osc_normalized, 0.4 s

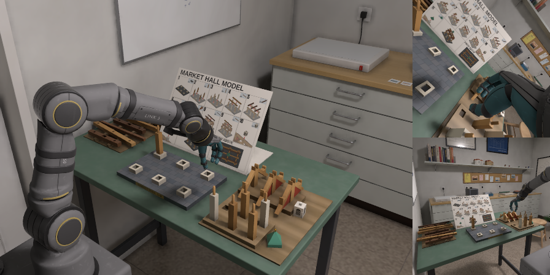R 505 -85 174, 0 0 -100, 100 1 0, 26, tips 13 20 104, 17 59 105, 3 59 105. Base. Camera -295 -701 803, 69 54 -48, 62 -79 0

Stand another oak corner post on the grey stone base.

[-0.164, -0.452, -0.053, -0.006, 0.004, -0.018, 0.34, 0.000, 0.000, 0.000, 0.000, 0.000, 0.000, 0.000, 0.000, 0.000, 0.000, 0.000, 0.000]
